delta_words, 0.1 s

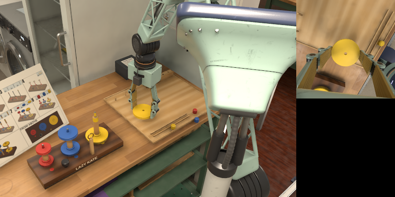R 15 926 1107, 0 100 1, 82 0 -57, 94. Base. Camera 1012, 2 62 79, 100 -4 0

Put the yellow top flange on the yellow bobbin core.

R left 35 up 31 near 23 tipnear 1 close 10 B500500500
